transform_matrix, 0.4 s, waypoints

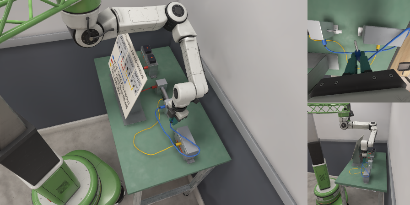R 428 -397 157, -3 2 -100, -36 -93 -1, 14. Base. Camera -103 -563 1051, 51 28 -81, 57 -82 8
matrix: 0.934 -0.356 -0.030 0.428 -0.356 -0.934 0.019 -0.397 -0.035 -0.007 -0.999 0.157; gripper: 0.014
base: 0.000 0.000 0.000

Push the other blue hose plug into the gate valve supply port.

matrix: 0.817 -0.574 -0.053 0.454 -0.575 -0.818 -0.004 -0.335 -0.041 0.034 -0.999 0.168; gripper: 0.000
base: 0.000 -0.001 -0.004
